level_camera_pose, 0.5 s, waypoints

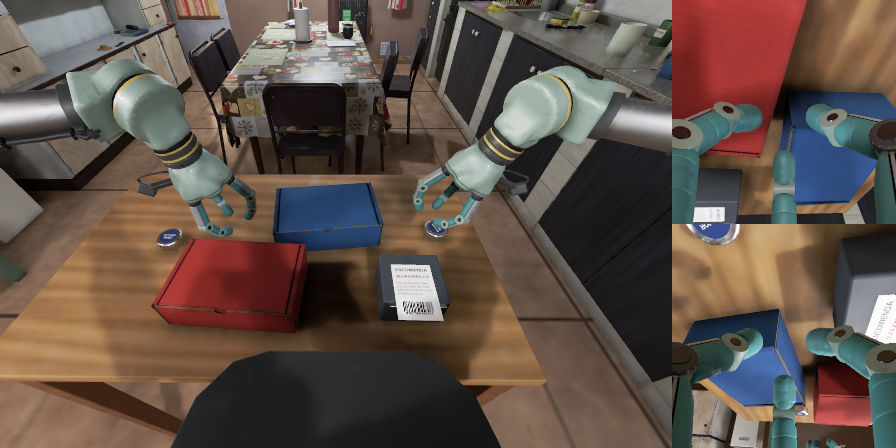R 192 368 404, -38 92 12, -59 -14 -79, 37, tips 0 -26 146, 23 13 147, -23 13 147. L -200 367 382, 19 97 12, -64 3 76, 37, tips 0 27 147, 23 -13 147, -23 -13 147. Base. Head 0 45. Camera 517, 0 71 70, 100 0 0
R548592351462592512441486421037t500500500i500500500m500500500 L450592345519597512436503576037t500500500i500500500m500500500 B500500500 E500500

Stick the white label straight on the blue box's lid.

R547592351463592512441487421037 L449592345520597513436503576037t500499500 B485581363
